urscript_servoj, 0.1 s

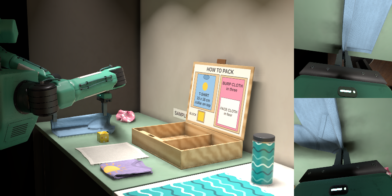R joints 98 15 -104 59 -77 84 -103, 743 -108 73, 0 0 -100, 56 83 0, 4. L joints 113 24 -115 111 105 -69 43, 498 50 70, 1 1 -100, -60 -80 -1, 7. Torso joints 506. Base. Camera -1046 -1240 493, 89 43 -15, 43 -90 0
servoj([1.7141, 0.2571, -1.8186, 1.0321, -1.3518, 1.4688, -1.7949]) # right
rq_move(245) # right
servoj([1.9762, 0.4213, -2.0073, 1.9454, 1.8269, -1.2032, 0.7496]) # left
rq_move(240) # left
set_torso([0.506])
set_base([0.000, 0.000, 0.0000])

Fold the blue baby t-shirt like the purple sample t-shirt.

servoj([1.7098, 0.2447, -1.8199, 1.0133, -1.3521, 1.4714, -1.8010]) # right
rq_move(252) # right
servoj([1.9702, 0.4297, -2.0091, 1.9392, 1.8284, -1.2024, 0.7409]) # left
rq_move(237) # left
